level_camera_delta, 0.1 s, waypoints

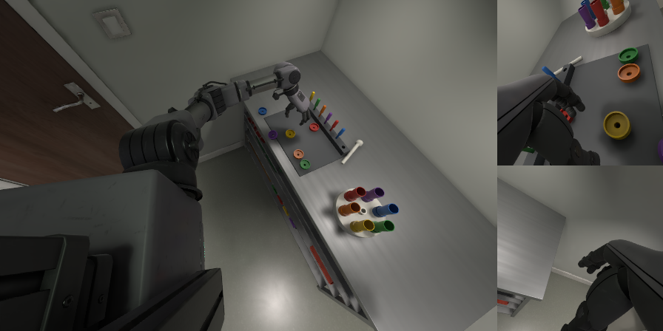R 380 390 -393, 0 100 0, 99 0 15, 96, tips 15 -12 123, 26 105 124, 5 106 125, -16 106 122, -40 102 103. L 224 664 543, 0 100 0, -86 0 51, 61, tips 14 -9 124, 24 -85 126, 5 -85 125, -11 -40 66, -27 -38 59. Base. Head 81 66. Camera 1617, 0 91 41, 100 0 0

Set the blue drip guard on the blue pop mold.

R499500500500500500500 L440514548500496500500t500500500i500500500m500500500r500500500l500500500 B500499500
